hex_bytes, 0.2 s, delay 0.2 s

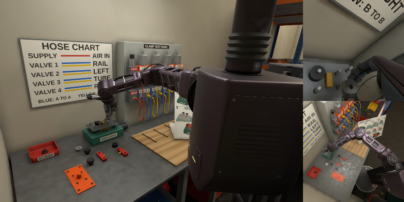R -217 368 862, 0 100 -1, 2 1 100, 24, tips 12 19 105, 20 56 106, 5 56 106, -8 35 48, -18 34 43. Base. Camera 497, 1 30 95, 100 -4 0

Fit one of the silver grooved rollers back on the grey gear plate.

7F980B80F800800800E18800800800800800800800800800800800800800800800800800800
